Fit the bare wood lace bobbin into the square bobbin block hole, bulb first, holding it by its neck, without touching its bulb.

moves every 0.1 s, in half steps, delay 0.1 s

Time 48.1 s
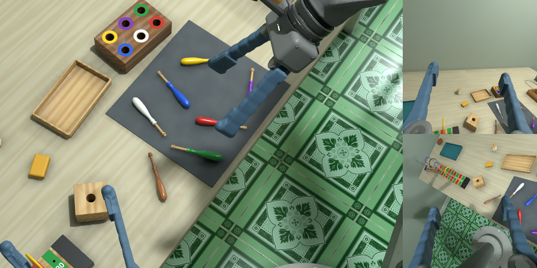C565 R519718367439573471495533594124e596706451 L466701315447507584584499554124e522732187

hold
R498502501499502498500
R494506501496506493500
R486514503495512485500
R478524505492518475500
R471536505489524470500
R468546507487526466492
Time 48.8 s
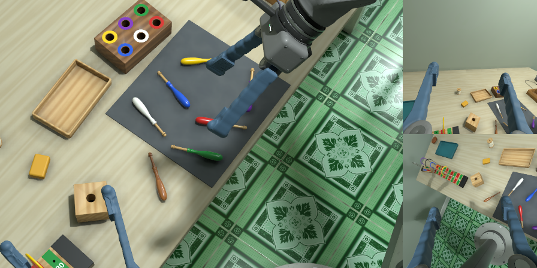C565 R517720367443577472503536593124e593706450 L466701315447507584584499554124e522732187

R468554507487526466500
R468558507487526466481
R468564507488526468500
R468568507487528466474
R468572507488526468500
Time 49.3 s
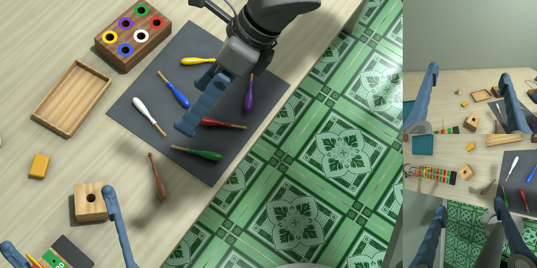C565 R510732369459587474531540586097e584709446 L466701315446507584584499554124e522732187

R469576509487526466471
R470580508488526468500
R470582506488526468479
R471584505488528468500
R473586505487528466496
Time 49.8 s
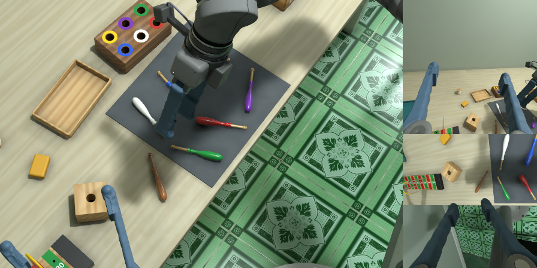C565 R502750371479593471560536572037e576717440 L466701315446507584584499554124e522732187

R476586505487528466500
R479586502490526467500
R480584501488526468500
R484584499488526468500
R487582497488526468500
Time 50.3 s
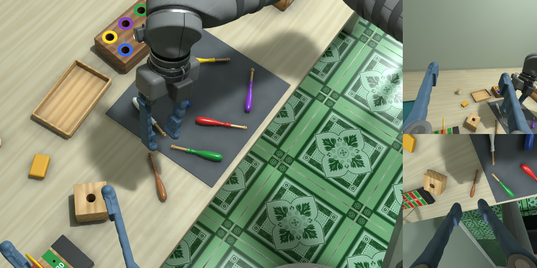C565 R497769371498593464581523554033e570725433 L466701315446507584584499554124e522732187

R491580496488526468500
R493574495488526468500
R496568493489524470500
R498554492492520475500
R501538493494514483500
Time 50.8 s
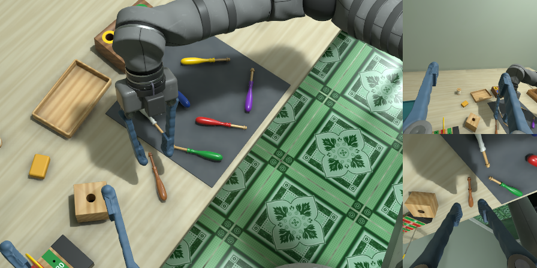C565 R495784370512589456592507538033e566731427 L466701315446507584584499554124e522732187

R501522497497510490500
hold
hold
hold
R501502497500500500486
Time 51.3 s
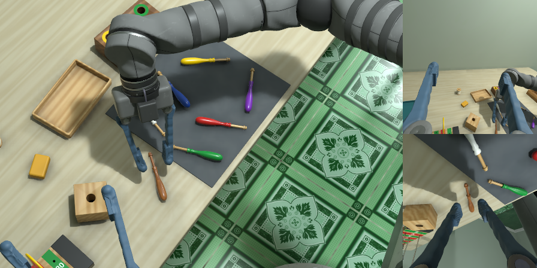C565 R495789369516587453595500531033e565733425 L466701315447507584584499554124e522732187

R502512495
R504524489500498500500
R505534488e505526488
R504538491
R503532496
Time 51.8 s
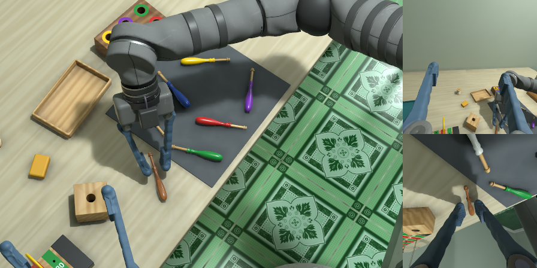C565 R496794368516587453595500532019e565735424 L466701315447507584584499554124e522732187

R502522499
R500510500
hold
R500504500501500502489
hold
hold
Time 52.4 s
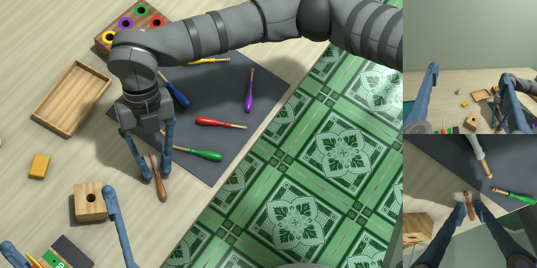C565 R496797367516587453595500532019e566738422 L466701315447507584584499554124e522732187

hold
R500502500500500500497
hold
hold
hold
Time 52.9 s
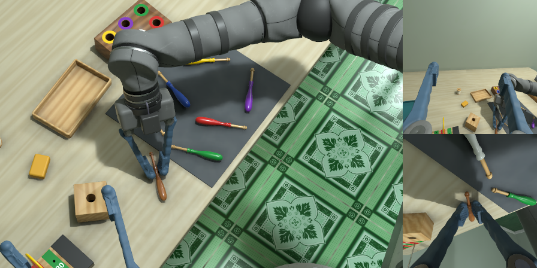C565 R496797368516587453595500532008e566738422 L466701315447507584584499554124e522732187

R500496500
R498484501
R495462498501496506500
R491444496504490513500
R487438493506482521500
R485440492510476529500
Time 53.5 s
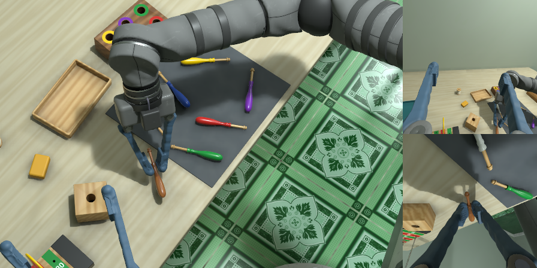C565 R495790367513588455594504535008e566736424 L466701315447507584584499554124e522732187

R482448491509472531500
R479454490510472533500
R479460490510472533500
R479464488511472535500
R479468490511472535500
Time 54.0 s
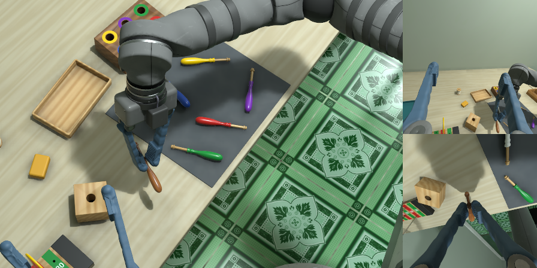C565 R491779365497593464579524556008e566729428 L466701315447507584584499554124e522732187

R479470490511472535500
R479470490510472533500
R479472490510472533500
R479476488511472535500
R479478488511472535500
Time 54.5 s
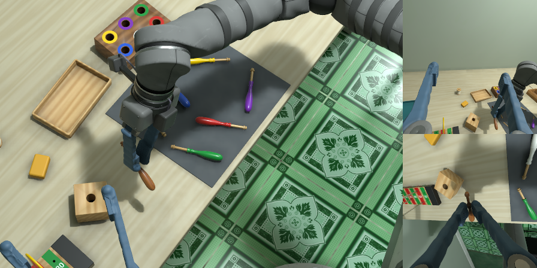C565 R487773363482593469560536572008e566727429 L466701315447507584584499554124e522732187

R479478488511472535500
R479480490511472535500
R479480490511472535500
R480484488511472535500
R480484488511472535500
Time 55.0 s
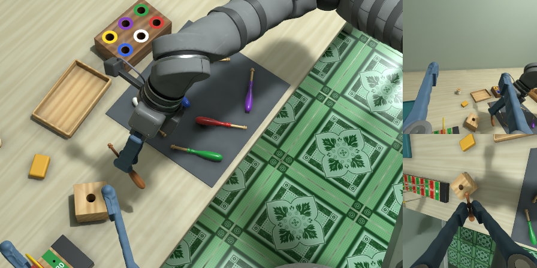C565 R482768360462588471529541586008e569727432 L466701315447507584584499554124e522732187

R480486488510472533500
R479486488510472533500
R479488488511472535500
R480490488511472535500
R480492488511472535500
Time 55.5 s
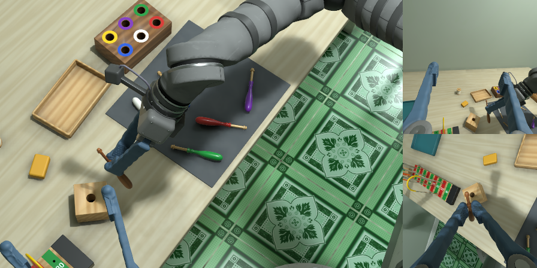C565 R477766358449580468502538592008e572729433 L466701315447507584584499554124e522732187

R480494488509474536500
R480496488509474536500
R481498489511472535500
R481498489511472535500
R480502488511472535500
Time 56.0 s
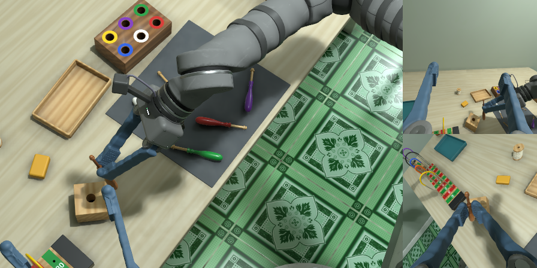C565 R473765355437567462473527592008e576733434 L466701315447507584584499554124e522732187

R482504487511472535500
R482508487511472535500
R483510488511472535500
R483514488510474533500
R484516490508478530500
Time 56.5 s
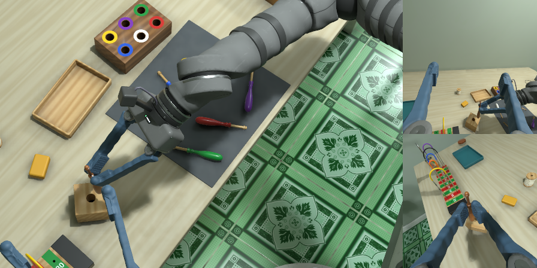C565 R469766352430552452447507585008e581738434 L466701315447507584584499554124e522732187

R489516492505484520500
R494516496502490513500
hold
hold
R500500500500500500500
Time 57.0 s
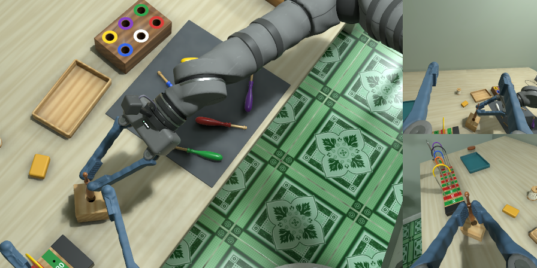C565 R467769351429546447440500580008e582739433 L466701315447507584584499554124e522732187

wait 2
R499506498
R499512498
R500520500503498501500
R500524500504498503500
R498528501
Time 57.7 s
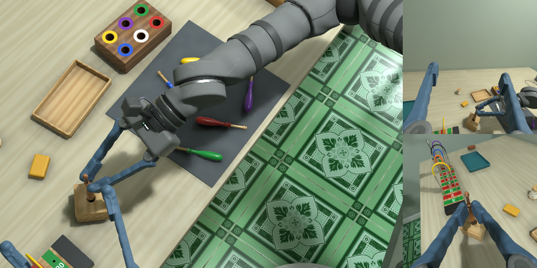C565 R467771351429546447440500580008e582740433 L466701315447507584584499554124e522732187

R500530500
R500530500
R500530500
R500530500
R500530500
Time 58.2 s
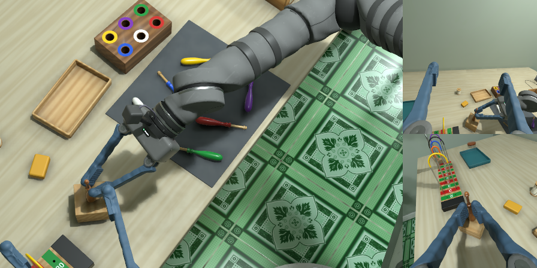C565 R467778351429546447440498580008e583743431 L466701315447507584584499554124e522732187

R500524500
R500518500
hold
hold
hold
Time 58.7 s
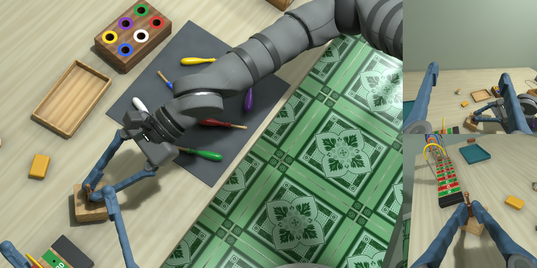C565 R467782351429546447440498580008e583745431 L466701315447507584584499554124e522732187

R500502500502500499537
hold
hold
hold
hold
hold
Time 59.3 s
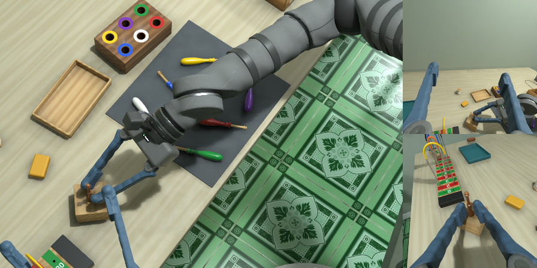C565 R467782351429547448440498580026e583745431 L466701315447507584584499554124e522732187

hold
hold
R507494505
R521484514
R533472526
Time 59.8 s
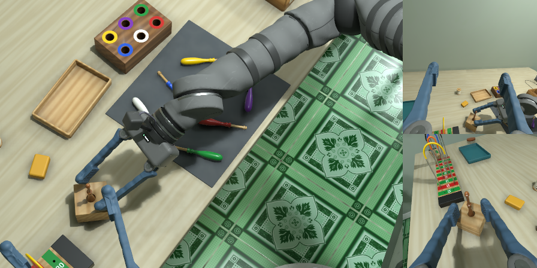C565 R468782351429547448440498580045e584744432 L466701315447507584584499554124e522732187

R544458534
R550448537
R552440537
R547442532
R539448528
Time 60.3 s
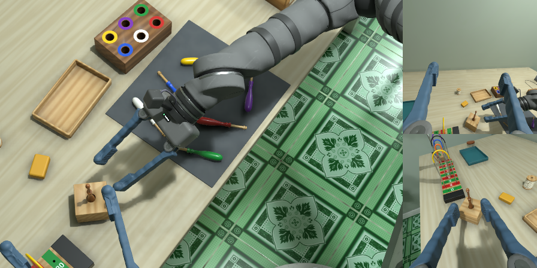C565 R476773358429547448440498580045e592739439 L466701315447507584584499553124e522731187

R528462520
R514478511
hold
hold
hold
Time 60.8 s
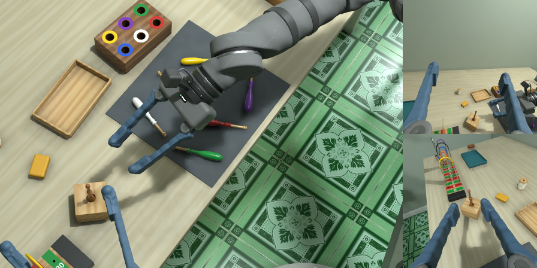C565 R482765362429547448440498580045e598735443 L466701315447507584584499554124e522732187

hold
hold
hold
hold
hold
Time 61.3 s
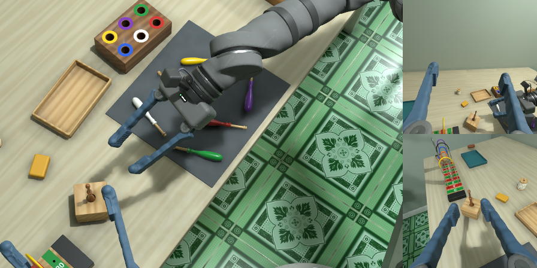C565 R482765362429547448440498580045e598734443 L466701315447507584584499554124e522732187

hold
hold
hold
hold
hold
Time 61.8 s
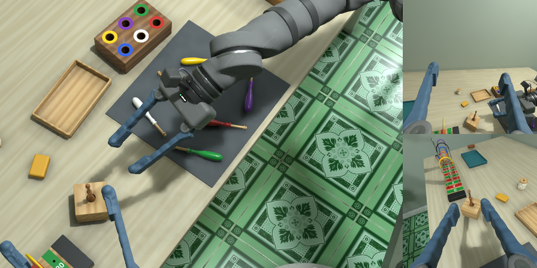C565 R482765362429547448440498580045e598734443 L466701315447507584584499554124e522732187

done
